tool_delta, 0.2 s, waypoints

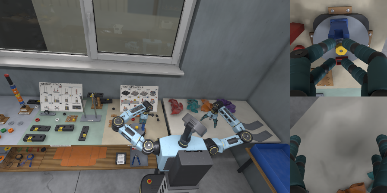R 708 1029 940, 0 100 -1, -81 1 59, 112, tips 19 -66 131, 19 66 131, -19 66 131, -19 -66 131. L 84 1101 947, -11 99 0, 2 1 -100, 8, tips 19 12 131, 19 -12 131, -19 -12 131, -19 12 131. Base. Camera 1236, 7 64 77, 99 -10 0

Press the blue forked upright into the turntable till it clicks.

R500499500t500500500i500500500m500500500r500500500 L502501512500500500500t500500500i500500500m500500500r500500500 B500500500
